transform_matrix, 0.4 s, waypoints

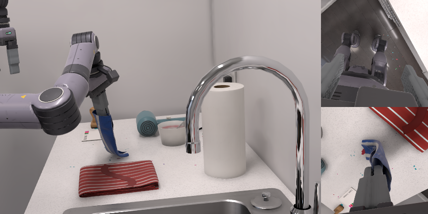R 438 -363 156, 28 9 -96, -95 -9 -28, 2. L 338 -54 281, 0 0 -100, 0 -100 0, 94. Camera -432 -1323 465, 74 63 -23, 64 -77 -7
right matrix: 0.109 -0.955 0.276 0.438 -0.992 -0.087 0.090 -0.363 -0.062 -0.284 -0.957 0.156; gripper: 0.002
left matrix: 1.000 0.001 -0.001 0.338 0.001 -1.000 -0.002 -0.054 -0.001 0.002 -1.000 0.281; gripper: 0.094

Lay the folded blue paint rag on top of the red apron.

right matrix: 0.528 -0.798 0.290 0.417 -0.849 -0.484 0.211 -0.408 -0.028 -0.358 -0.933 0.184; gripper: 0.001
left matrix: 1.000 0.001 0.000 0.338 0.001 -1.000 -0.001 -0.054 0.000 0.001 -1.000 0.281
